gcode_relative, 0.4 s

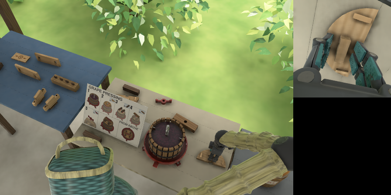R 546 -516 783, 1 1 -100, -98 22 -1, 49. Base. Camera -107 -193 2207, 58 8 -81, 14 -99 0

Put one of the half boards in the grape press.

G91 G1 X-0.1 Y0.4 Z-2.4 A0.0 B0.1 C0.0 S8.5
